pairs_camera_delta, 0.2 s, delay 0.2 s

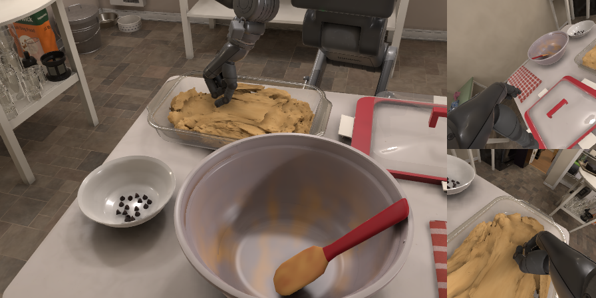R 12 -97 951, 25 89 39, -92 9 38, 0, tips 33 64 105, 20 42 64, 6 41 66, -10 38 59, -22 38 55. L 503 -267 653, 6 77 64, 44 -59 67, 96, tips 15 12 123, 21 -106 124, 4 -106 125, -13 -107 122, -28 -104 102. Base. Camera 558, -6 -77 -64

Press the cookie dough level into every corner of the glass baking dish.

R: position x=-10 y=+17 z=+26 rotation rx=+0.0 ry=+0.0 rz=-0.1 thumb thumb_x=+2 thumb_y=+2 thumb_z=-4 index index_x=+0 index_y=+0 index_z=+0 middle middle_x=+0 middle_y=-1 middle_z=-1 ring ring_x=+0 ring_y=+0 ring_z=-1 little little_x=+0 little_y=-1 little_z=+0 | L: position x=+2 y=-1 z=+1 rotation rx=-0.1 ry=-0.1 rz=+0.1 | base forward=+0 left=+1 turn_left=+0.1
